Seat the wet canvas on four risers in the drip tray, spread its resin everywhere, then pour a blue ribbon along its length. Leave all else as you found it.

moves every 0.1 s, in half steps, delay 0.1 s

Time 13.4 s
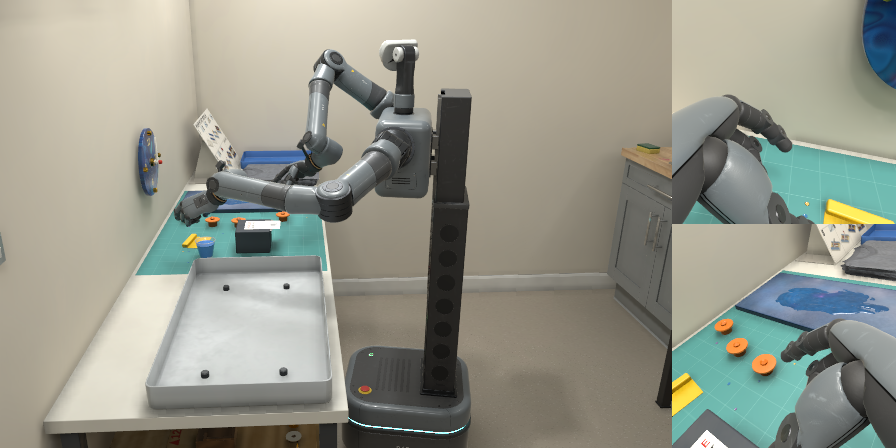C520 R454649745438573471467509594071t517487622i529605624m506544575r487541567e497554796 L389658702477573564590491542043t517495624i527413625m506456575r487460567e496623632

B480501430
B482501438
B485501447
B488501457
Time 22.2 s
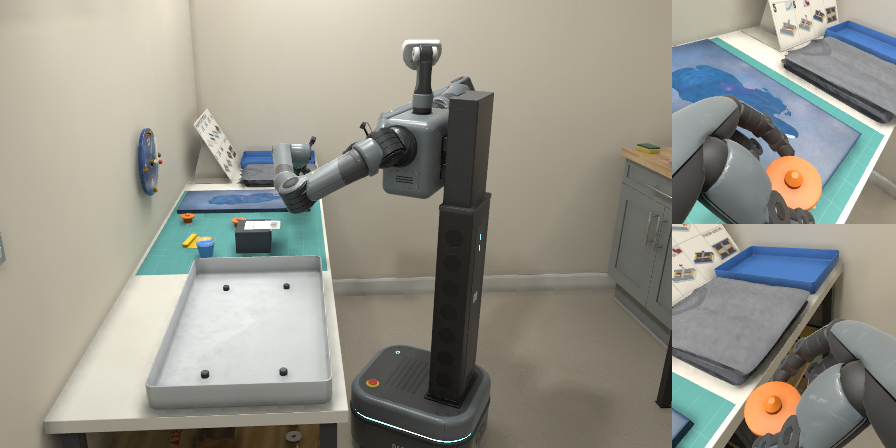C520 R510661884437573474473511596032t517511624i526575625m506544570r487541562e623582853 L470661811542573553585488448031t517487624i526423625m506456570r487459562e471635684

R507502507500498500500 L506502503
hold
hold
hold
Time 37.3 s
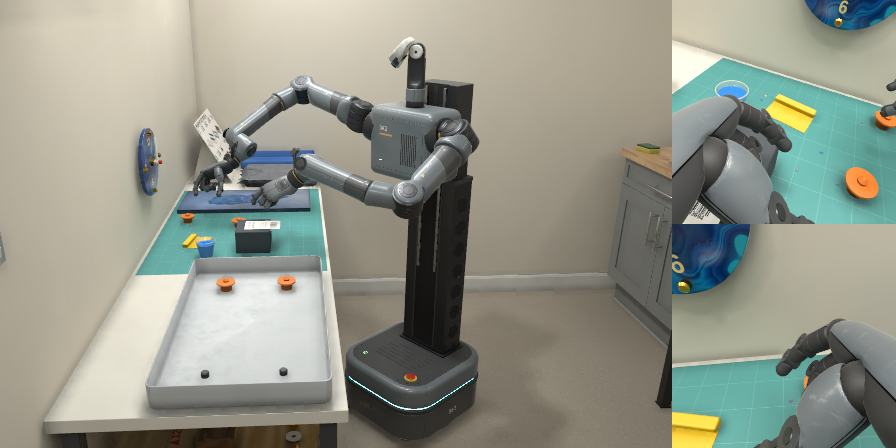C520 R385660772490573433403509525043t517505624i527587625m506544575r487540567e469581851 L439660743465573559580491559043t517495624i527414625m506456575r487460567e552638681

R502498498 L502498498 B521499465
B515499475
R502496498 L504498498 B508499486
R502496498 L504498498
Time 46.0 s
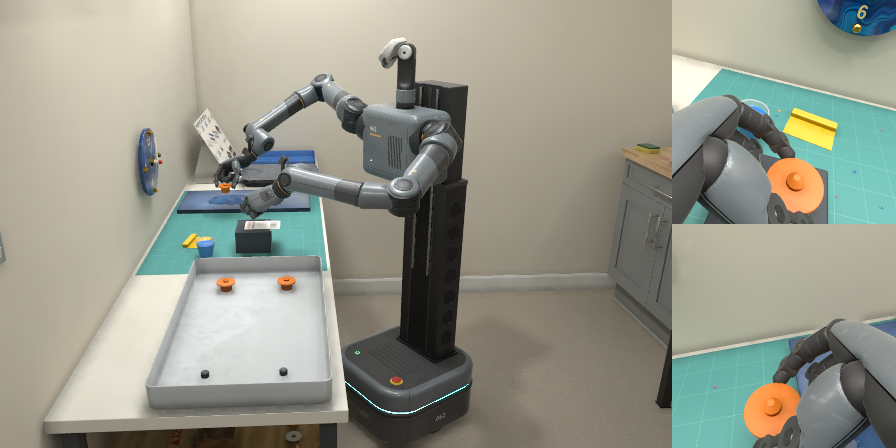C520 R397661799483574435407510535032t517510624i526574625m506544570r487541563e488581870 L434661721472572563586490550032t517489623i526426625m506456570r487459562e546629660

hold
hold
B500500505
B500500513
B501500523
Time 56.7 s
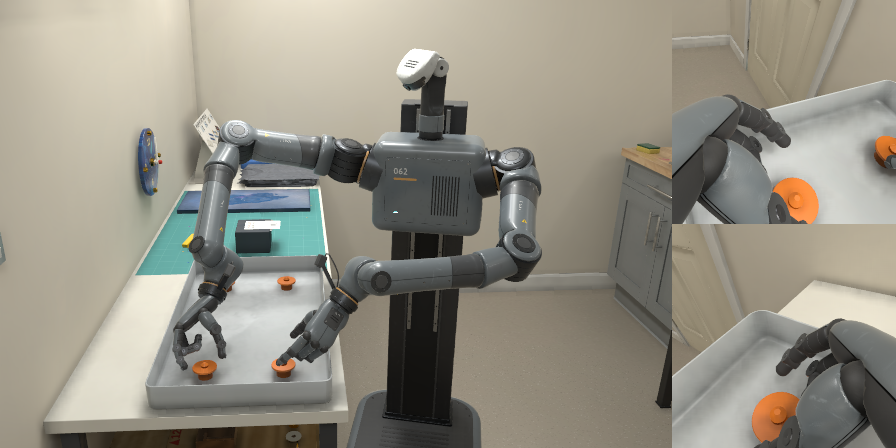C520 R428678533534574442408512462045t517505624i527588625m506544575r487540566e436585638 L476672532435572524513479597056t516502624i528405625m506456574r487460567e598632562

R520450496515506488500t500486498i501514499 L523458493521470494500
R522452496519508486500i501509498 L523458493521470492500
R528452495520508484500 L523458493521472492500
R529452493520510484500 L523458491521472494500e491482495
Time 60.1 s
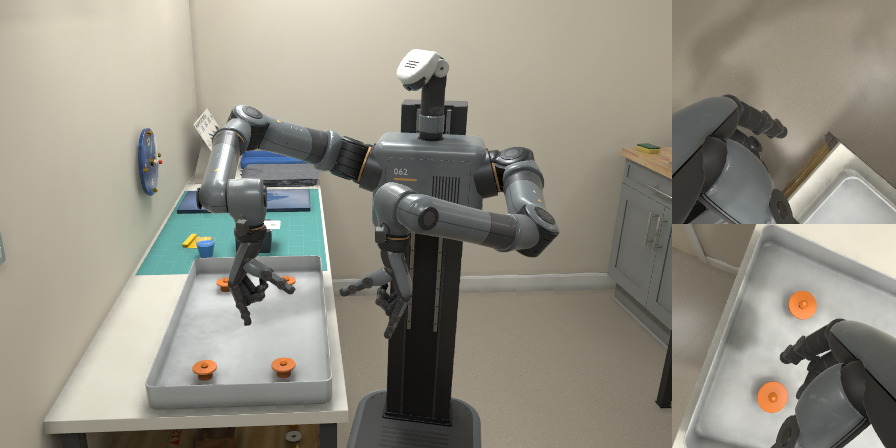C520 R465644528561576479425564515071t516488622i529603624m506548597r487539581e444573622 L515644518436576506425436516071t517513622i529395624m506456574r487460567e603615556

Rm500546517r495564529
Rm500528502r497537508
Rm500513499r498518498
Rr499508498
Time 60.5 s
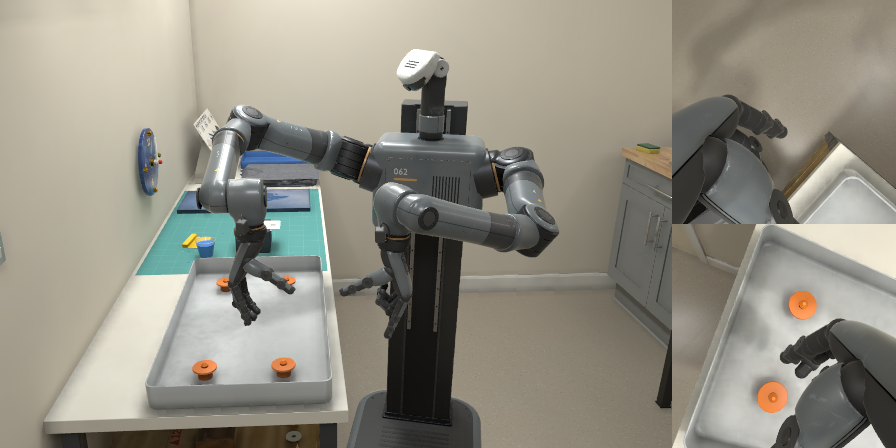C520 R465644528561576479425564515096t516488622i529603624m506602625r483599623e444573622 L515644518436576506425436516071t517513622i529395624m506456574r487460567e603615556

Rm500503500
hold
hold
Lm500500502
Li500499500m500498516r500501508
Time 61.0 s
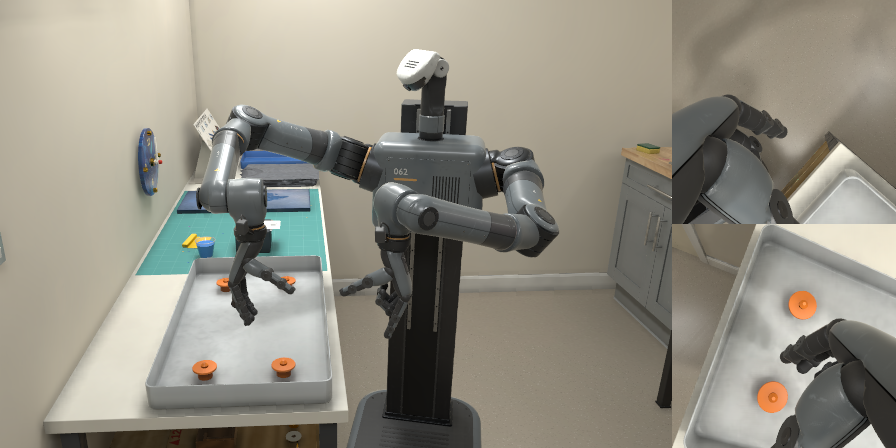C520 R465644528561576479425564515096t516488622i529604624m506607625r482607621e444573622 L515644518436576506425436516071t517513622i529395624m506456575r487460567e603615556

Lm500480538r500497529
Lm500456546r498469551
Lm500447533r496442546
Lm500459513r495442525
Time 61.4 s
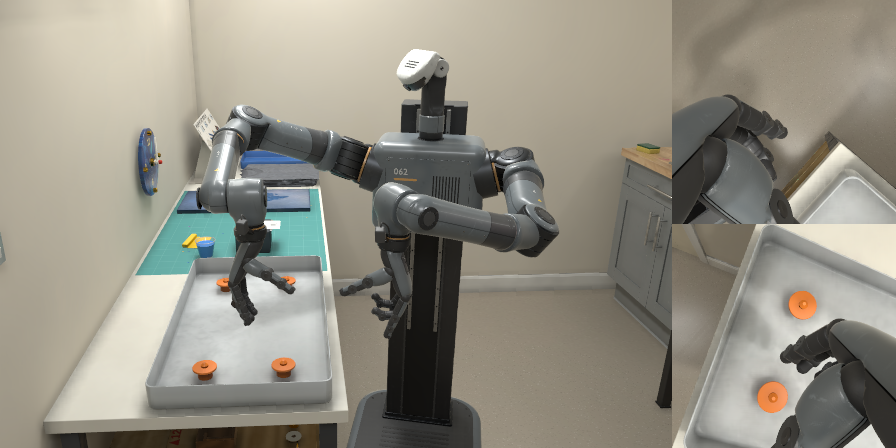C520 R465644528561576479425564515096t516488622i529604624m506607625r482607621e444573622 L515644518436576506425436516085t517513622i529396624m506429619r487448609e603615556

Lm500475501r496460504
Lm500487499r498482498
Lr499492499
hold
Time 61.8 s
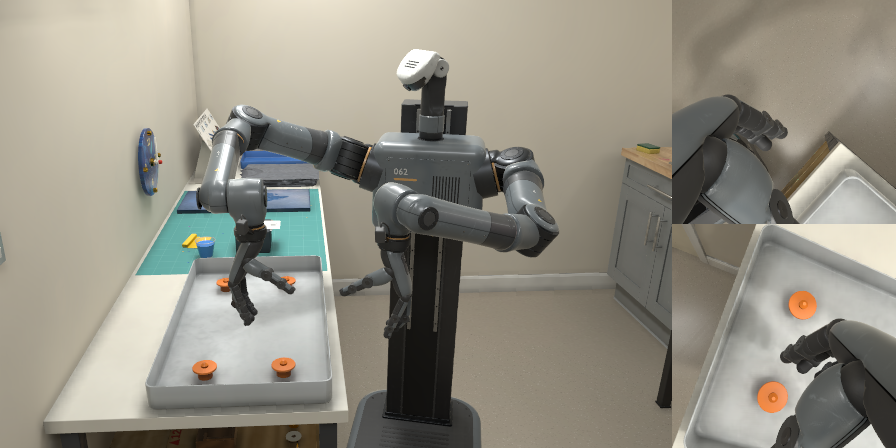C520 R465644528561576479425564515096t516488622i529604624m506607625r482607621e444573622 L515644518436576506425436516096t517513622i529396624m506394625r482395621e603615556

hold
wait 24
B498500500
B494500501
B487500503
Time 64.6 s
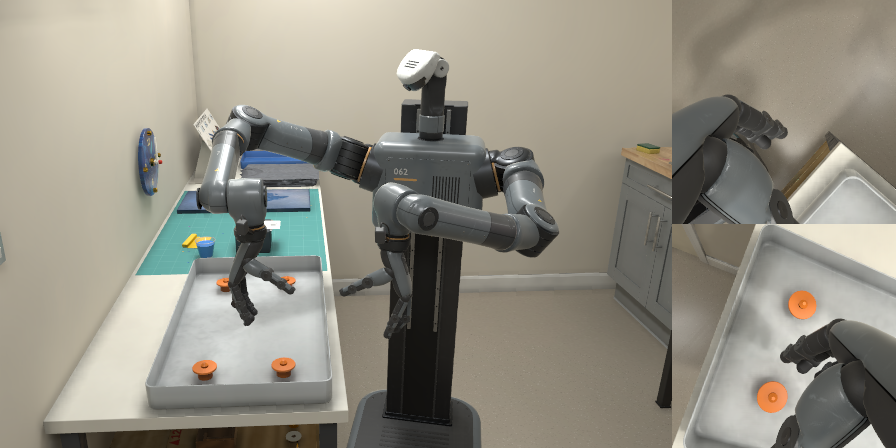C520 R465644529561577479425564516096t516488622i529604624m506607625r482607621e444573622 L515644518436576506425436516096t517513622i529396624m506393624r482393621e603615556

B480500504
R503496506500500500500 L501496506500498500500 B473500506
B467500508
L500498502500500500500 B461499510
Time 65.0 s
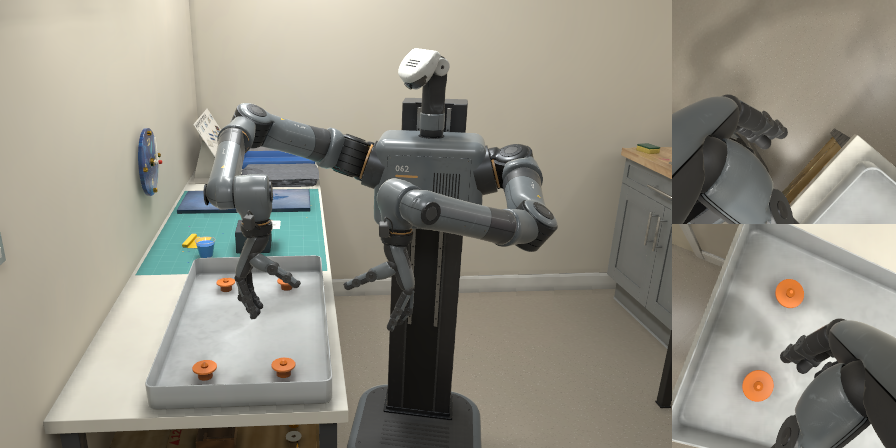C520 R468644537561576480425564515096t516488622i529604624m506607625r482607621e446573629 L518644527436576505425436514096t517513622i529396624m506393624r482393621e605615564

B455499510
L502498502 B450499509
B445499508
B441499509
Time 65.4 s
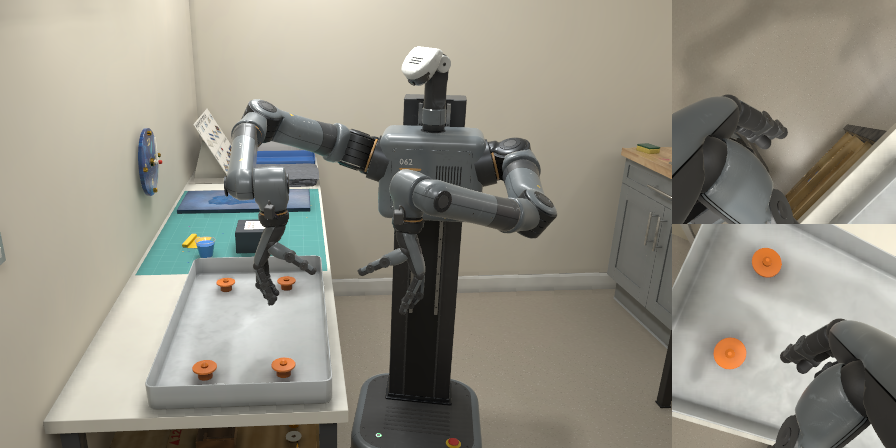C520 R476644554562577482424564513096t516488622i529604624m506607625r482607621e450573644 L526644546436576503424436512096t517513622i529396624m506393624r482393621e611615584

B437499510
B434499510
B431499511
B429499511
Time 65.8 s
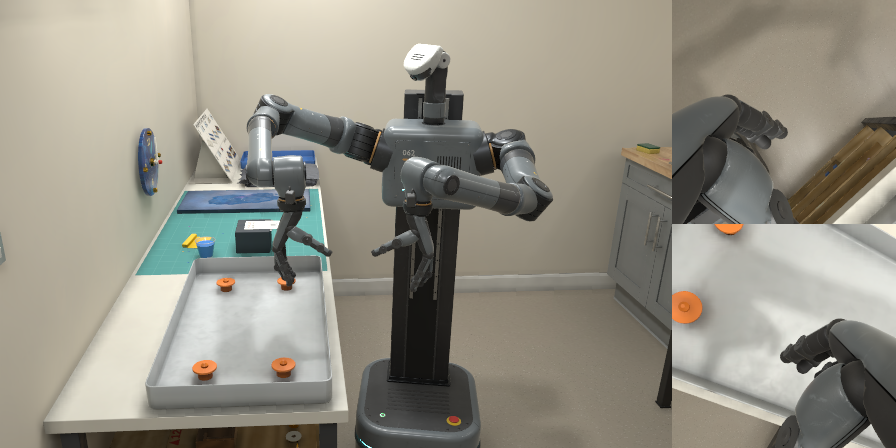C520 R484644579562577484424564510096t516488622i529604624m506607625r482607621e456573667 L535644572435576501424436510096t517513622i529396624m506393624r482393621e618615612

B428499512
B427499512
B428499512
B428499512
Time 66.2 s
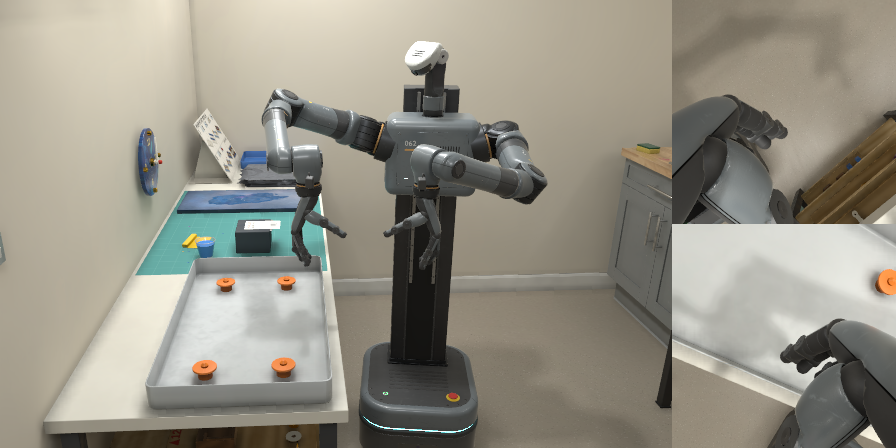C520 R493644607563576486424564507096t516488622i529604624m506607625r482607621e461573694 L544644602435576499424436507096t517513622i529396624m506393624r482393621e626615645

B429499512
B432499511
B435499510
B438499510
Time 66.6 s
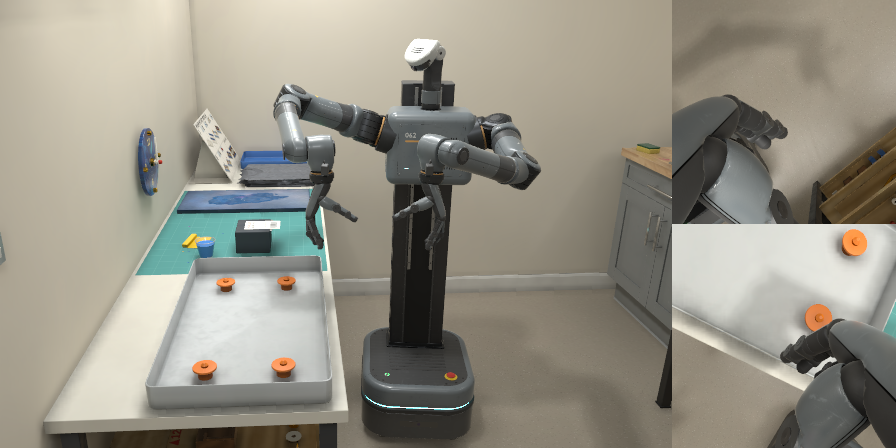C520 R500644632563576488423564505096t516488622i529604624m506607625r482607621e466573720 L551644628436576496424436505096t517513622i529396624m506393624r482393621e632615678

B442499510
B446500509
B451500507
B456500507
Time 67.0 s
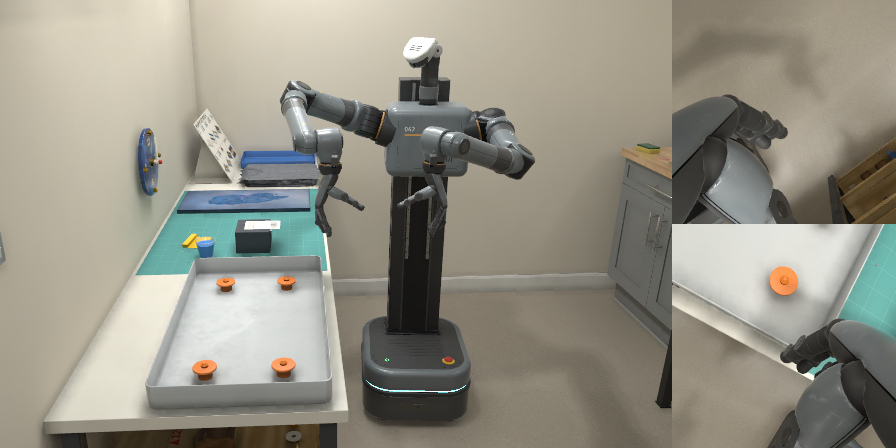C520 R505644658564577490423564502096t516488622i529604624m506607625r482607621e469573743 L557644656436576494423436502096t517513622i529396624m506393624r482393621e636615705

B462500508
B468500506
B475500505
B482500504
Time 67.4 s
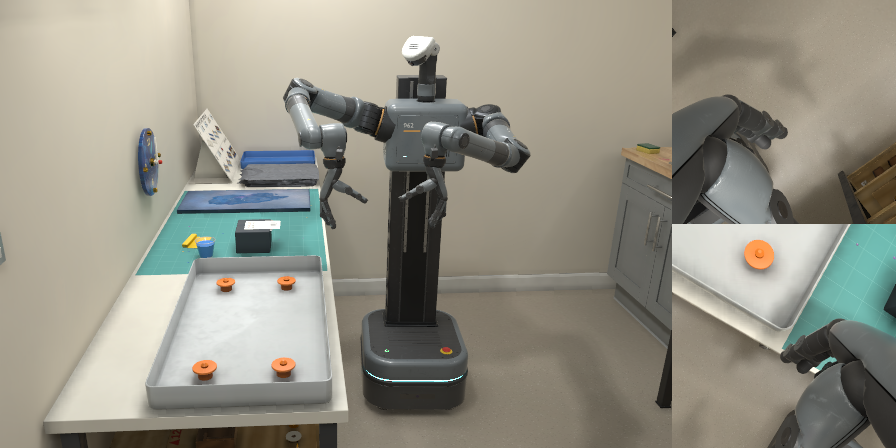C520 R508644672564576491423564501096t516488622i529604624m506607625r482607621e470573758 L560644671436576493423436501096t517513622i529396624m506393624r482393621e638615723

B489500502
B495500501
B500500497
B502500491
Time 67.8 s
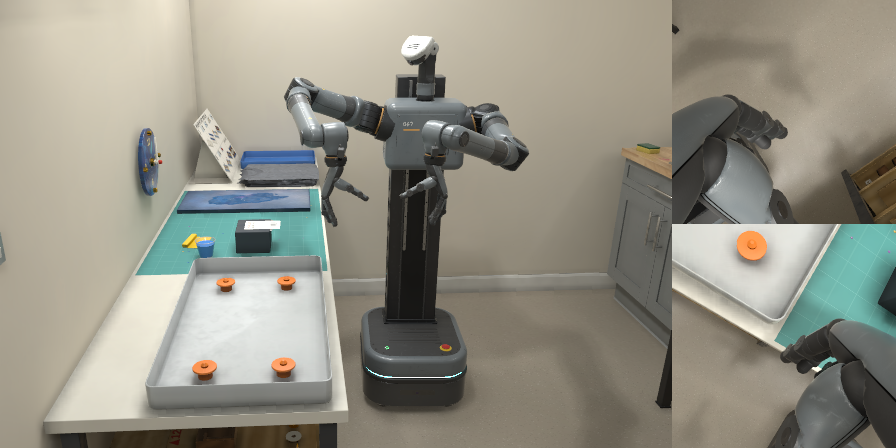C520 R509644676564576492423564500096t516488622i529604624m506607625r482607621e471573763 L561644675436576493423436500096t517513622i529396624m506393624r482393621e639615729

B503500483
B504500475
R496500502 B506500468
L496500500 B507500462
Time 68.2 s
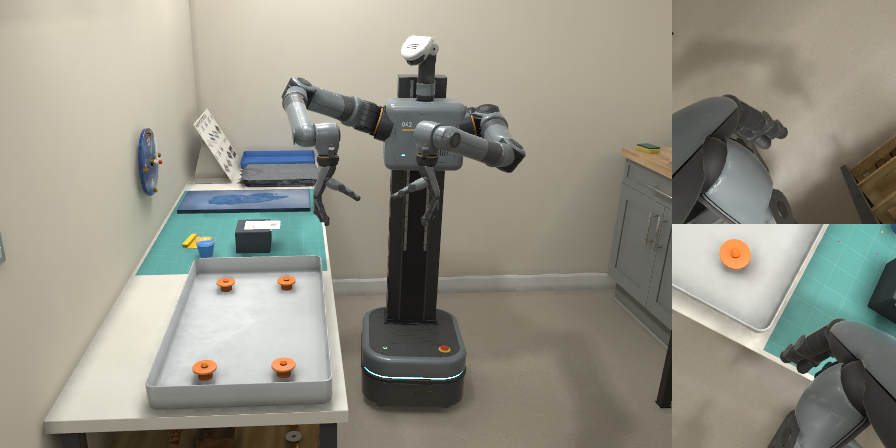C520 R501644678563577488423564505096t516488622i529604624m506607625r482607621e468573766 L553644675435576496424436504096t517513622i529396624m506393624r482393621e635615726

B508500457
R498500500 B509499451
B510499445
B511499440
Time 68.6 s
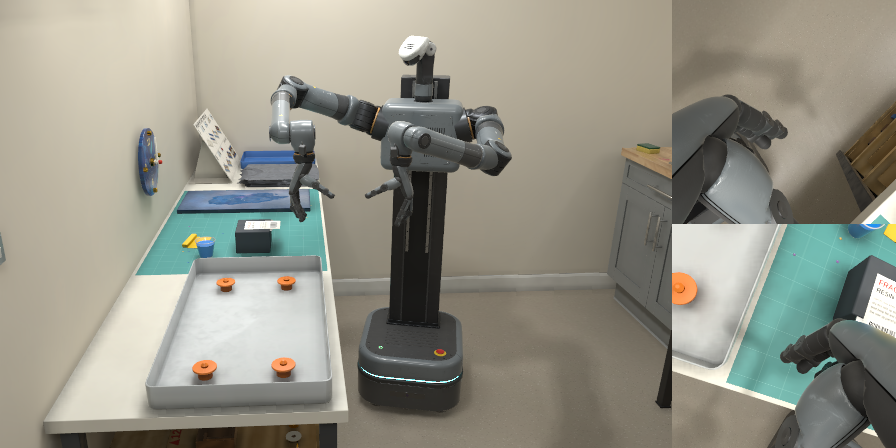C520 R484644685561577481424564514096t516488622i529604624m506607625r482607621e461573778 L535644676436576504425436513096t517513622i529396624m506393624r482393621e621615716

R498500502 L498500502 B512499436
L498500502 B513499432
B513499428
B514499424
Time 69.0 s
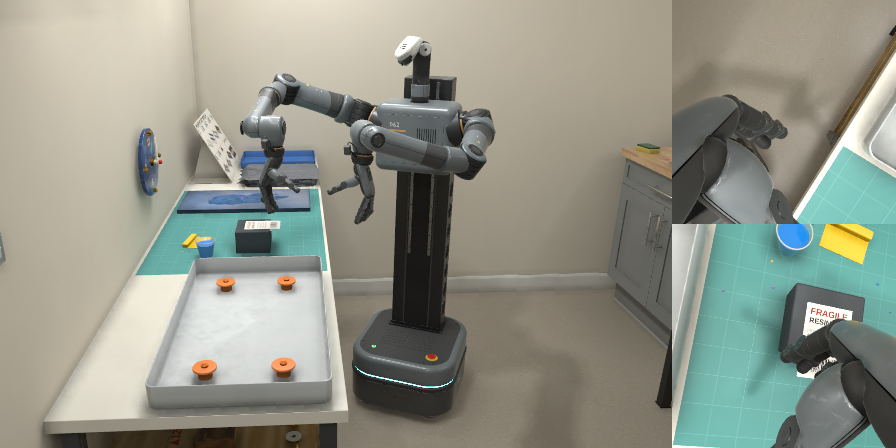C520 R456644704556577468429564530096t516488622i529604624m506607625r482607621e454573797 L503644684438576518429436530096t517513622i529396624m506393624r482393621e599615705

B515499421
B515499419
B515498417
R500498502 B515498416
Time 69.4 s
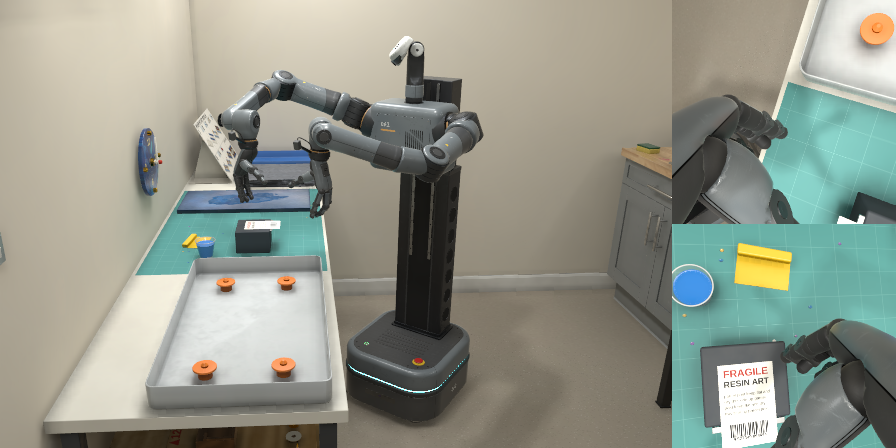C520 R433644727548576457437564544096t516488622i529604624m506607625r482607621e451573821 L475644698443576531437436544096t517513622i529396624m506393624r482393621e570615698

B516498416
B516498418
B515498418
B514498420
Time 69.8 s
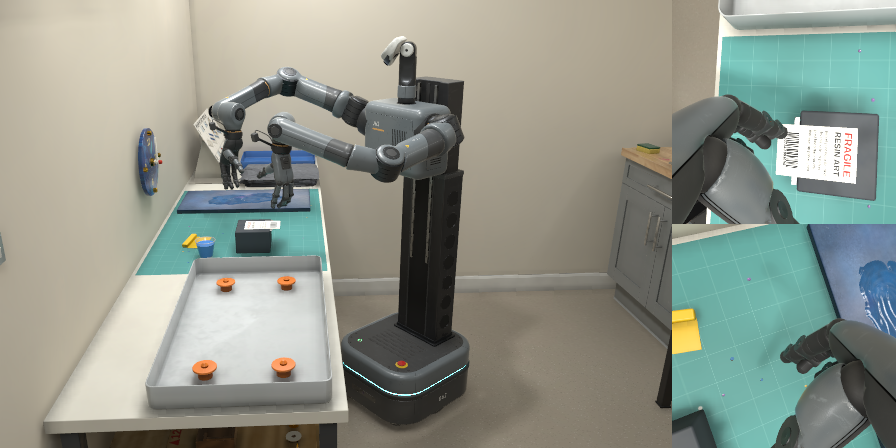C520 R412644762535576446451564559096t516488622i529604624m506607625r482607621e454573847 L446644722453576544450436558096t517513622i529396624m506393624r482393621e538615698

B514498421
B514498423
B514498427
B513498431
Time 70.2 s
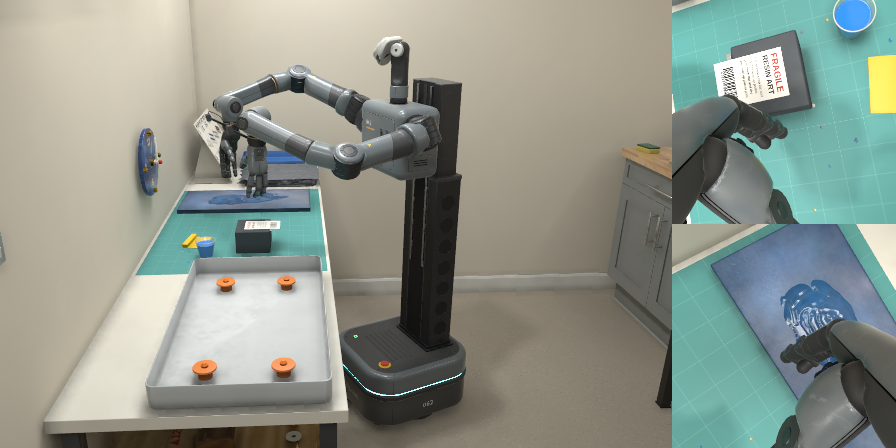C520 R401644802519576439468564570096t516488622i529604624m506607625r482607621e463573871 L423644755467576555468436570096t517513622i529396624m506393624r482393621e508615705

B512499436
B511499439
R502498498 B510499444
B509499448
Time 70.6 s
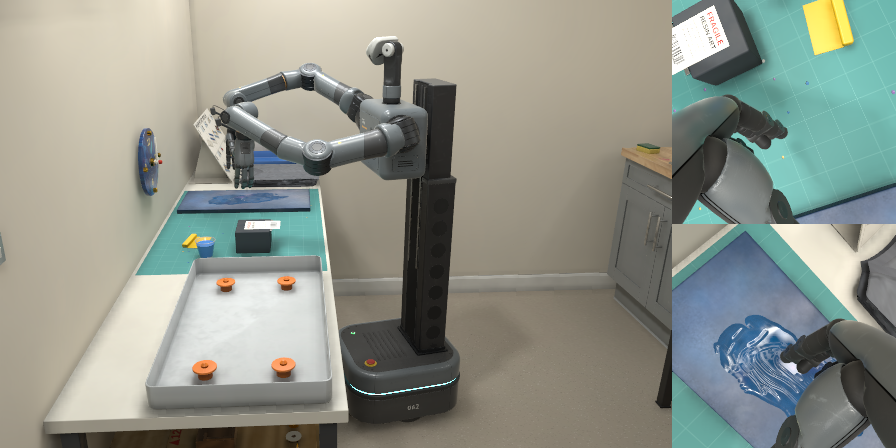C520 R400644832507576436482564575096t516488622i529604624m506607625r482607621e474573888 L412644782478576561482436574096t517513622i529396624m506393624r482393621e485615717

B508499454
B507499460
R502500498 L502498496 B506499467
B505499474
